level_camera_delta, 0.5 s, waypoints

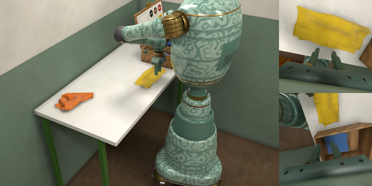R 196 918 1873, 0 100 -1, -88 1 48, 34. L 117 1008 1693, 0 100 0, 47 0 88, 40. Base. Camera 1075, 0 57 82, 100 0 0

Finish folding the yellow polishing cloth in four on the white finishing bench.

L502553499501505500500 B500500500
